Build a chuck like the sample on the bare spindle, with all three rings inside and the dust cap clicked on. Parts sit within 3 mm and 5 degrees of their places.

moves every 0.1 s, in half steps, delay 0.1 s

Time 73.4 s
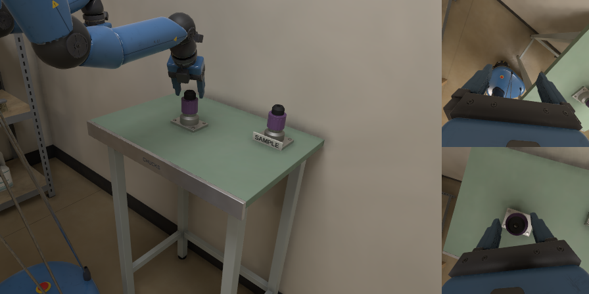C529 R485593497509589546598500481062e433538405 L404588549507600504596494474094e360543479

R501498498
R499484492
R495468479500500500532
R491456460503500500500
R488452440504500501500
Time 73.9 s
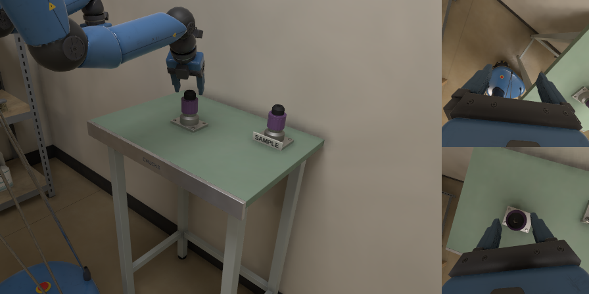C529 R484588494509588546598500481062e432539403 L404588549507600504596494474094e360543479

R486454429506500499500
R486458429
R489468439503500500500
R490478454
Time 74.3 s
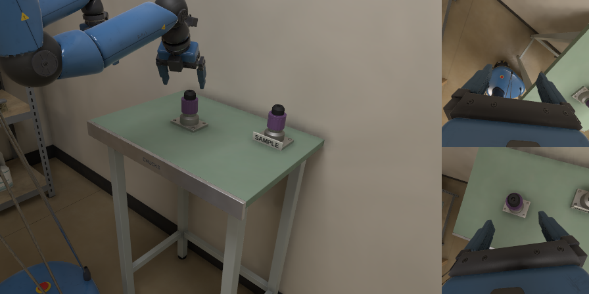C529 R481578479510587549598500481094e426542392 L404588549507600504596494474094e360543479

R493486471
R497492483500500500500
hold
R500500497
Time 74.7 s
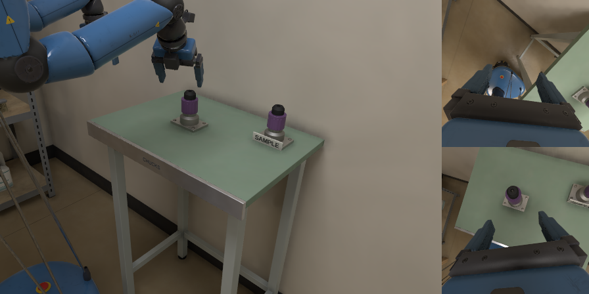C529 R480576473510586549598500481094e422543387 L404588549507600504596494474094e360543479

hold
hold
hold
hold
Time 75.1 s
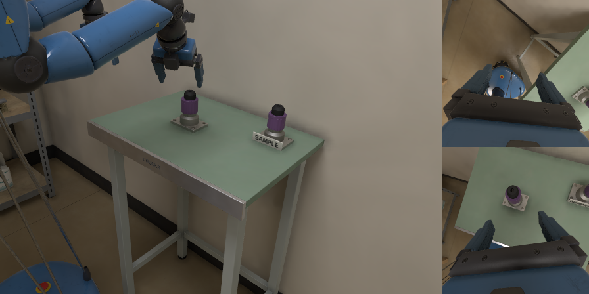C529 R480576473510586549598500481094e422543387 L404588549507600504596494474094e360543479

hold
hold
hold
hold
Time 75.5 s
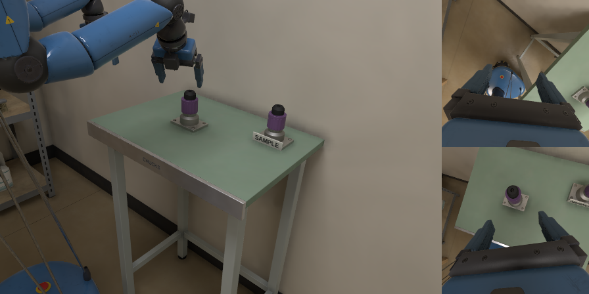C529 R480576473510586549598500481094e422543387 L404588549507600504596494474094e360543479

done
